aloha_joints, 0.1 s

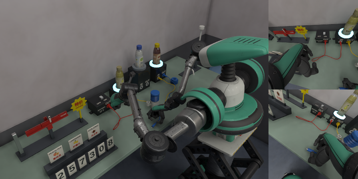R joints 110 0 -117 116 -138 61 -48, 341 172 31, -7 31 -95, 98 20 0, 14, tips 17 27 106, 17 68 108, 7 44 74, -10 40 66, -21 39 60. L joints 87 98 -69 128 80 -66 72, 443 328 193, 6 -40 -91, -87 -47 16, 14, tips 17 -26 106, 17 -68 108, 7 -44 74, -10 -40 66, -22 -40 59. Torso joints 230. Base. Camera -330 953 1012, 60 -55 -58, -68 -73 -1
[1.516, 1.704, -1.208, 2.242, 1.403, -1.153, 1.256, 0.15, 0.017, -0.026, 0.106, 0.017, -0.068, 0.108, 0.007, -0.044, 0.074, -0.010, -0.040, 0.066, -0.022, -0.040, 0.059, 1.916, 0.009, -2.049, 2.029, -2.410, 1.066, -0.835, 0.15, 0.017, 0.027, 0.106, 0.017, 0.068, 0.108, 0.007, 0.044, 0.074, -0.010, 0.040, 0.066, -0.021, 0.039, 0.060, 0.230, 0.000, 0.000, 0.000]

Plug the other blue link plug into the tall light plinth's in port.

[1.516, 1.704, -1.209, 2.242, 1.403, -1.153, 1.256, 0.15, 0.017, -0.026, 0.106, 0.017, -0.068, 0.107, 0.007, -0.044, 0.074, -0.010, -0.041, 0.066, -0.021, -0.040, 0.058, 1.913, 0.009, -2.051, 2.029, -2.415, 1.067, -0.831, 0.14, 0.017, 0.027, 0.107, 0.017, 0.068, 0.108, 0.007, 0.044, 0.073, -0.010, 0.040, 0.066, -0.021, 0.039, 0.060, 0.230, 0.000, 0.000, 0.000]
